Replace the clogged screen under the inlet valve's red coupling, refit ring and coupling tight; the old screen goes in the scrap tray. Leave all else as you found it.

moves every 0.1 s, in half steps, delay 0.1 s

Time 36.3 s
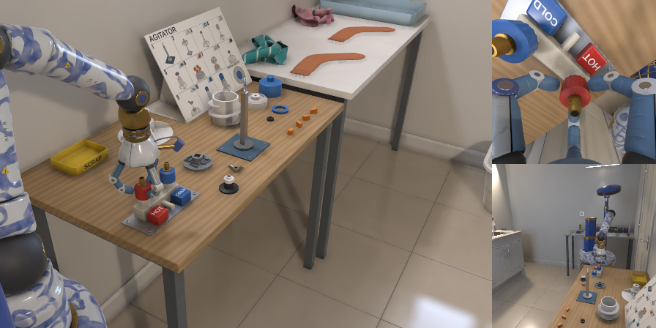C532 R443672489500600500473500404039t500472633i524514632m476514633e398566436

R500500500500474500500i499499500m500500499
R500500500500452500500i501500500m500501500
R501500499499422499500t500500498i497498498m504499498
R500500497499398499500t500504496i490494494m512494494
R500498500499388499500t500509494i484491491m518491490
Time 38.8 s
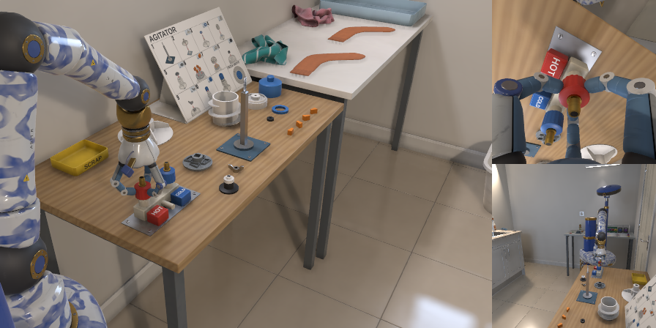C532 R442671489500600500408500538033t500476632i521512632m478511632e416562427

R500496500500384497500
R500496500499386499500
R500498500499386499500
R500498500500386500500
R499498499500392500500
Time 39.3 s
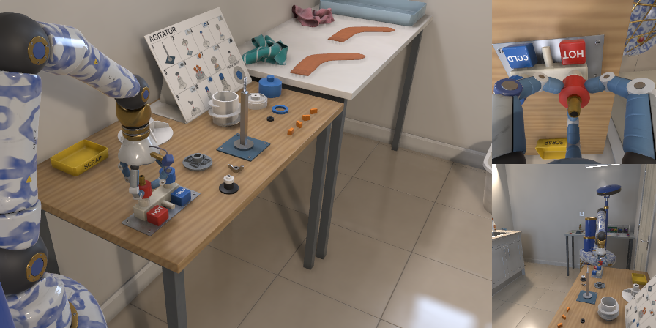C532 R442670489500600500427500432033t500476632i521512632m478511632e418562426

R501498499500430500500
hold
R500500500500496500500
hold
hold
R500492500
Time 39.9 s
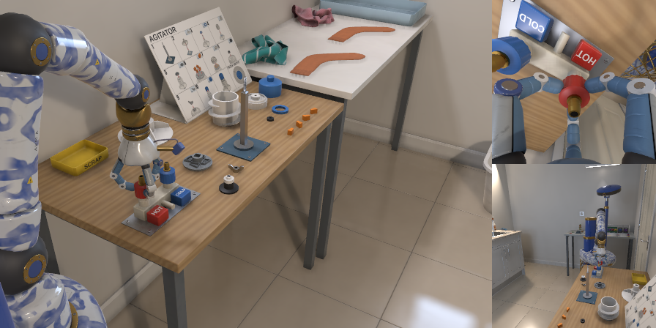C532 R442670489500600500451500413033t500476632i521512632m478511632e419562425

R500484500500502500500
R500480500500506500500
R500480500500512500500
R500480500500520500500
R496478501500526500500
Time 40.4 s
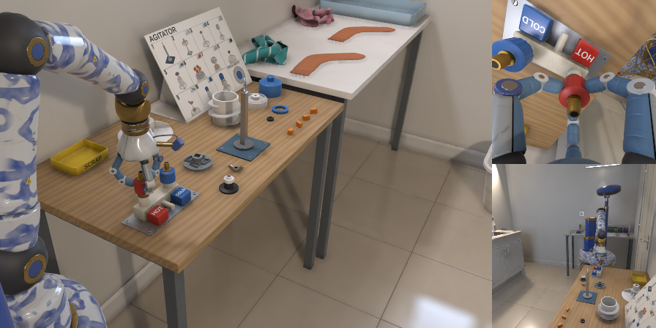C532 R442666489500600500446500416033t500476632i521512632m478511632e418561423

R486482506500530500500
R472490512499534501500
R458508518499536501500
R447528524500536500500
R442544525501536501500
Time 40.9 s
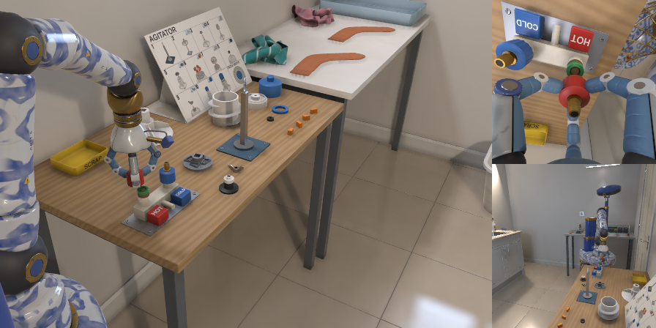C532 R434666492500600499422500438033t500476632i521512632m478511632e416561425

R444550524501536501500
R448554522500536500500
R452554521500536500500
R461552518501536501500
R472546512501534501500
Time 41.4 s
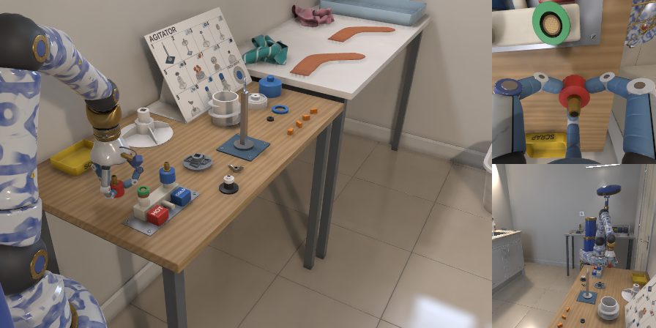C532 R422679497500600499407500463033t500476632i521512632m478511632e414565435

R486534506501530501500
R494522503501526501500t500511494i482493489e488506516
R497514500500516500500e490504510
R500510500
R503506500
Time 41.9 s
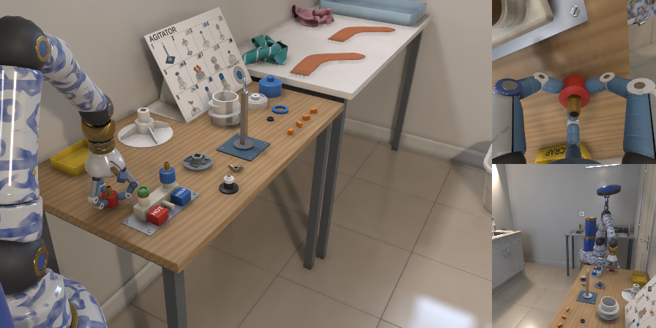C532 R419686499500600499401500484033t500476632i521512632m478511632e412567440

hold
hold
Rt500509496i486494493m515493492
R500498500t500503499i495498498m506497498
R500496500t500499500i500500501m500500501
R500494500t500498500i501501500m499501500
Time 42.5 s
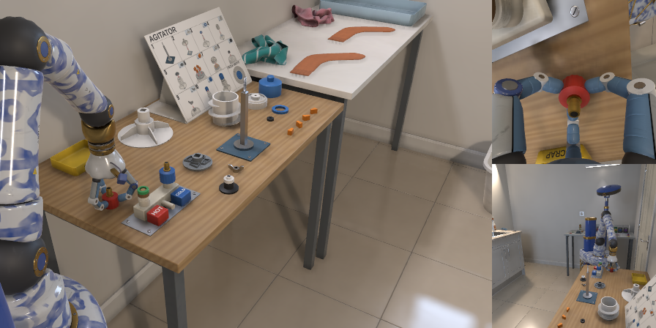C532 R419686499500600499401500484034t500475632i522512632m477512633e412567440

R500484500i501501499m499501499
R499476499500502500500t500498500i502501499m498501499
R499470499500512500500t500495499i504503499m496503499
R501466499500522500500t500495500i505503500
R508448497500528500500i503502501m498502500
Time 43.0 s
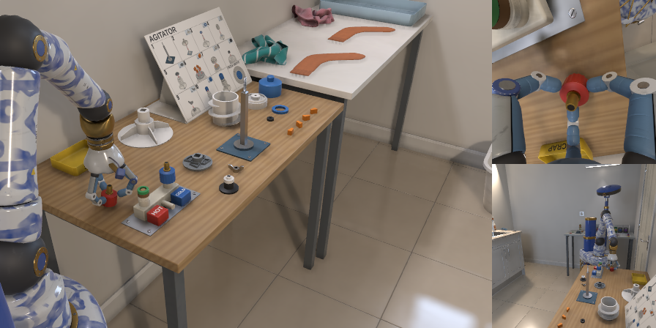C532 R419681498500600499401500490042t500471632i525514632m474514632e411565436

R518432493501532501500
R539424482501534501500
R563428472500534500500m500501500
R586454463500536500500
R591488463500534500500
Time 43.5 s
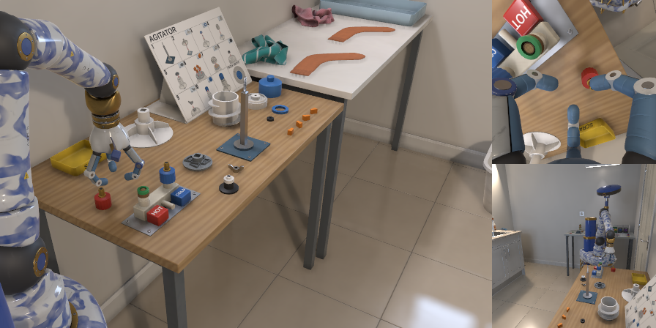C532 R432663493500600501403500523047t500469632i527516633m472516632e413561424

R572522472497532500500
R542540482497530500500
R518538493499522499500
R506522497501512499500
R499508501
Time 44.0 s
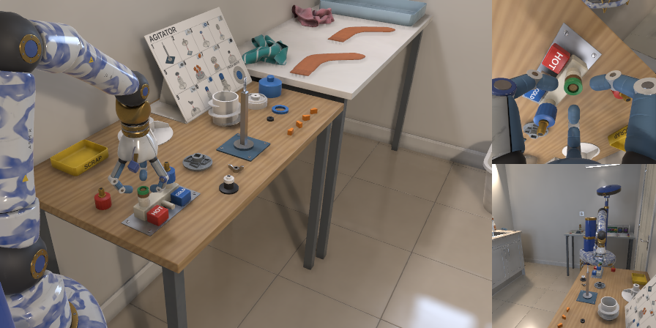C532 R442670489500600500410500544047t500469632i527516633m472516632e415562427

hold
hold
R500500500
Rt500502500i497499500m502499500
Rt500504500i496498500m504498500
Ri496498500
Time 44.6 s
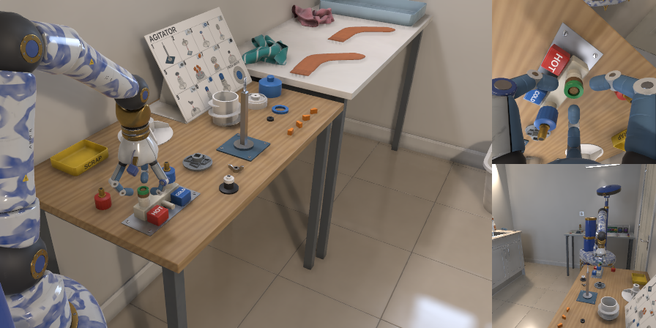C532 R442670489500600501410500544043t500470632i525515633m474515632e415562427

Ri496497500m504498500
Rt500505500i496497500m504498500
Ri496497500m504498500
Ri495498500m504498500
Rt500503500i495498500m504497500
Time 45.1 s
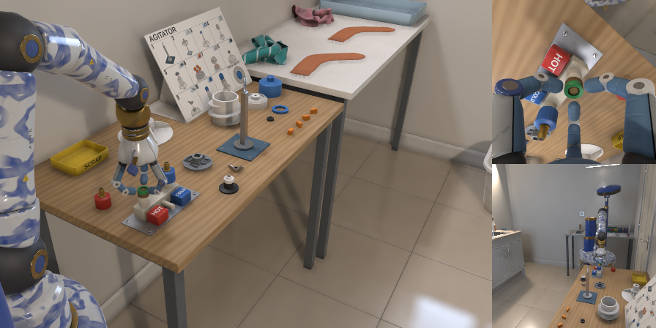C532 R442670489500600501410500544030t500476632i520511633m479512632e415562427

Rt500503500i495498500m504497500
Rt500503500i496497500m504497500
Rt500503500i496497500m504498500
Rt500504500i496497500m504498500
Rt500500499i499499499m501500500
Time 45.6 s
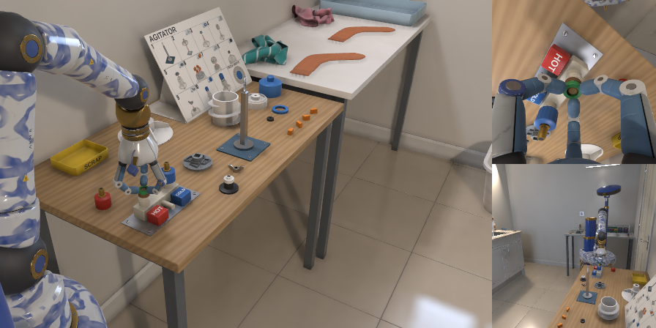C532 R442670489500600501410500544021t500480633i515509633m484509633e415562427

Rt500502498i496498496m504498497
Ri495497496m505497496
R500492500
R500482500500502500500t500503499
R497476506500510500500
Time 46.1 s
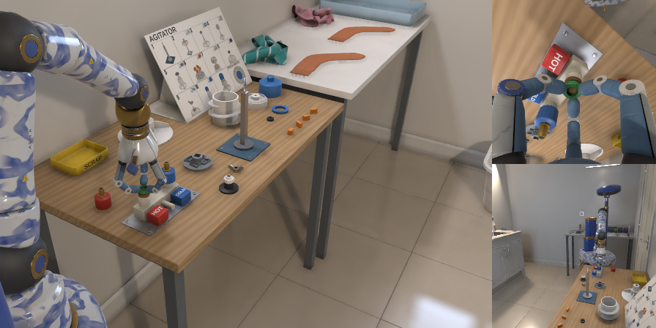C532 R442668489500600501411500545021t500479632i514508632m484509633e415561426

R492478514499520501500
R479486536499528501500
R468496556500534500500
R462512569500538500500
R459528571500538500500t500504498i495497497m507497496
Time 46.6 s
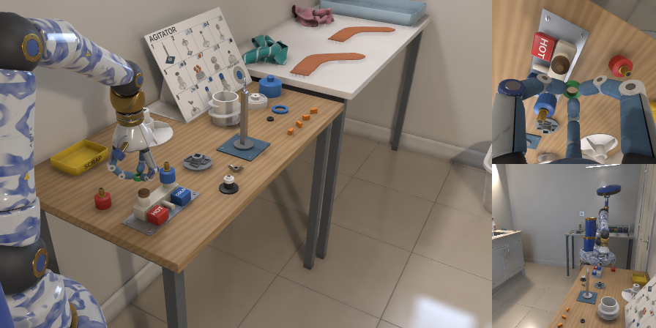C532 R436667499500600500425500566021t500479632i514508632m484509633e413564432

R462544569501538501500t500504497i494497496m507497495
R466556559503540500500t500505497i494496496m508496495
R475566543503540500500
R485570530503538500500
R495558514501536501500
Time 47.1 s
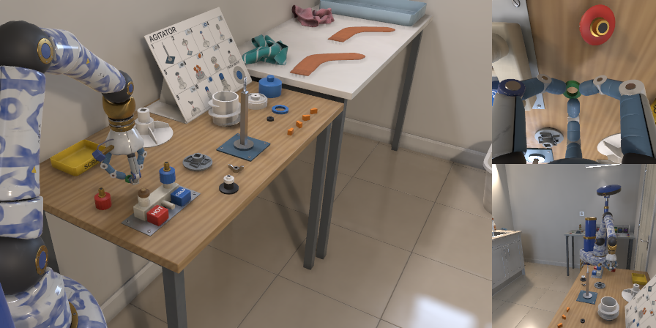C532 R428682513500600500452500588021t500480632i514508632m484509633e410572448

R497540506501532501500
R499524501500520500500t500504498i495497497m507497496
R500514500500510500500t500503498i496498498m505497496
R501506499
hold
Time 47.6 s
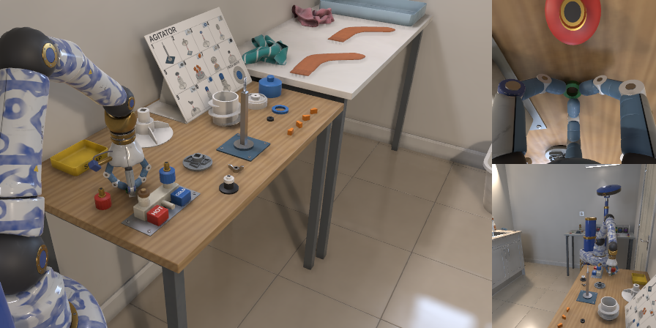C532 R428688514500600499468500595020t500480632i514509632m484508632e410575452

Rm505498497
hold
Rt500502499i497498498m503499499
Rt500501499i499499499m501499499
R500498500t500499500i501500500m499500500
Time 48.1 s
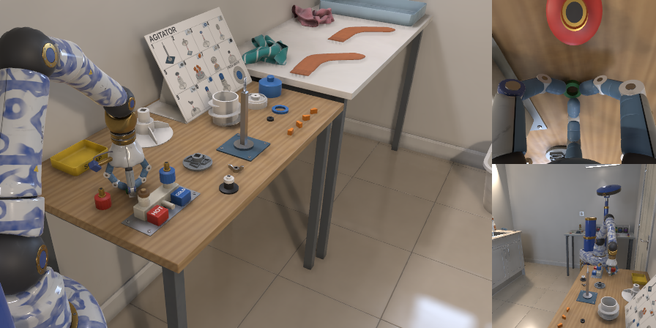C532 R428688514500600500468500595020t500480632i514508633m485509632e410575452

R500496500t500498500i501501500
R500494500t500497500i502502500m498501500
R500486500t500494500i508505500m494504500
R500476497i508504500m493504501
R501460496500492500500m494504501
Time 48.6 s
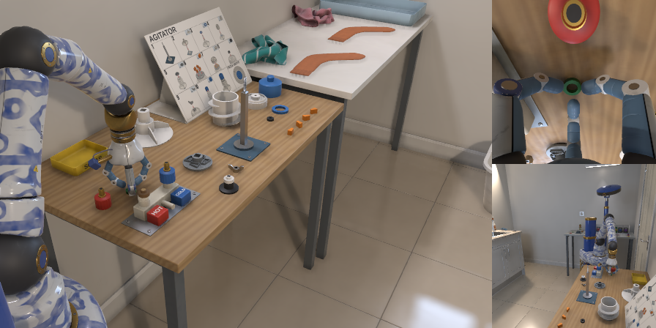C532 R428684513500600500467500594034t500473632i521512633m479512632e409574451

R504442493500480500500
R510428481500472500500
R518420467500466500500t500500501
R527428451500462500500
R534442439499462499500
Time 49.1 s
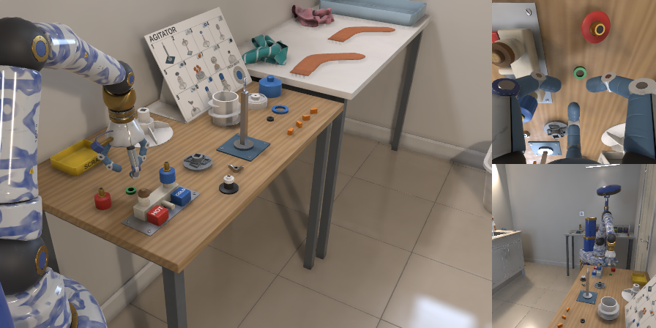C532 R432668507500600501444499583037t500473633i523513633m477513632e412566438

R541464429499462499500
R544488423499460499500
R538522434499460499500
R527546451497462500500
R515550476497466500500
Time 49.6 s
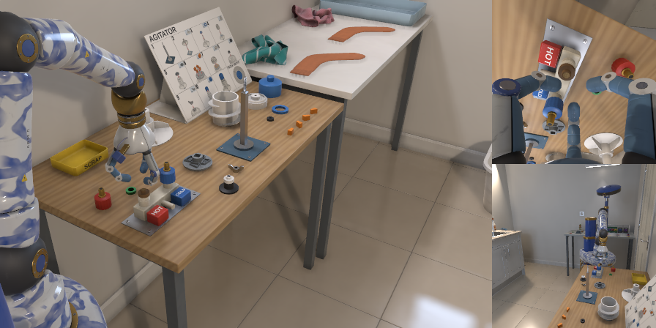C532 R441668490500600501419500559037t500473633i523513633m477513632e415562426

R506542491499470499500
R500528500499478499500
R500516500500488500500
R500506500
R500502500
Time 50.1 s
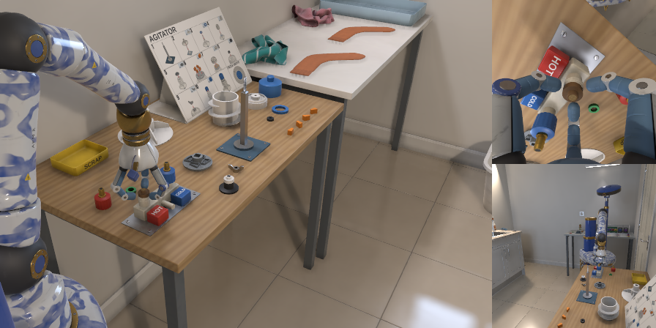C532 R442674489500600500410500544037t500473633i523513633m477513632e416563429

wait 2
Rt500503500i497499500m502499500
Rt500506500i496498500m504498500
Ri496498500m504498500
Rt500504500i496497500m504498500
Rt500503500i496497500m504498500
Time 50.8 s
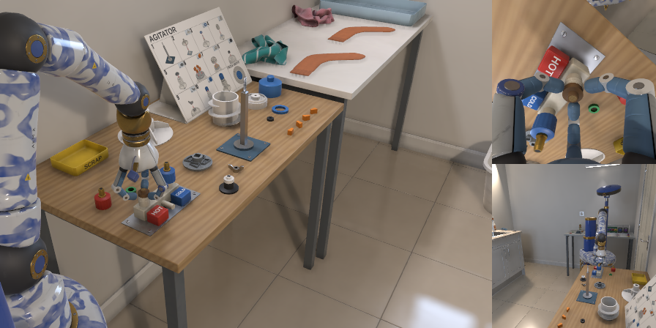C532 R442674489500600500410500545029t500478633i519511633m480511632e416563429

Rt500503500i496497500m504498500
Rt500498499i499500500m504498500
Rt500500499i499500499m501500500
Rt500502498i496498497m503499498
Rt500505498i493496496m505497496
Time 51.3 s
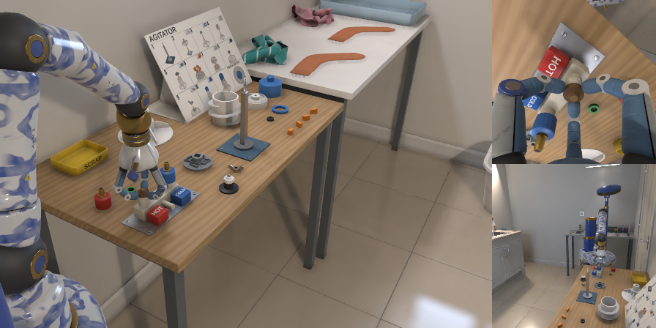C532 R442674489500600500410500545024t500479632i517510633m483510633e416563429

R500498500
R500488500i495497497
R500478500m504498498
R500472500
R497472503
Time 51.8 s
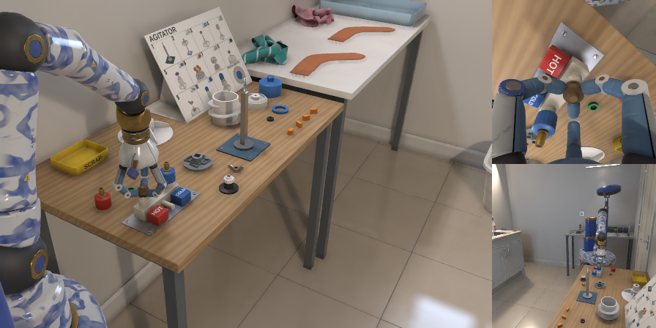C532 R442671489500600500411500545022t500480632i516509632m484509632e415562427

R482476519500502500500
R464480537
R442490560500504500500
R429498576500504500500
R421502585500504500500e474522558
